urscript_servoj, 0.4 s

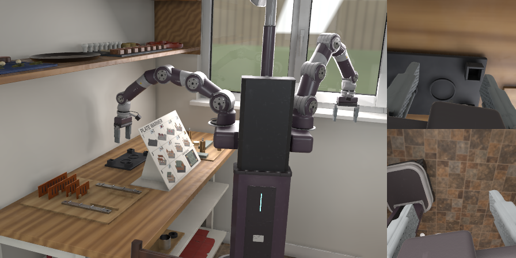R joints 47 18 6 112 0 44 -47, 303 -450 236, 0 0 -100, 0 -100 0, 94. L joints 76 58 10 60 1 49 -9, 196 718 102, 2 6 -100, 92 -39 0, 80. Torso joints 727. Base. Camera -1830 148 717, 96 9 -26, 10 -99 2
servoj([0.8248, 0.3204, 0.1024, 1.9610, 0.0009, 0.7599, -0.8256]) # right
rq_move(0) # right
servoj([1.3225, 1.0096, 0.1731, 1.0415, 0.0096, 0.8508, -0.1585]) # left
rq_move(37) # left
set_torso([0.727])
set_base([0.000, 0.000, 0.0000])

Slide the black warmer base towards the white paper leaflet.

servoj([0.8241, 0.3205, 0.1026, 1.9612, -0.0004, 0.7586, -0.8239]) # right
servoj([1.4170, 1.1876, 0.1163, 0.8651, -0.0005, 0.8892, -0.1251]) # left
set_base([0.000, 0.000, 0.0001])
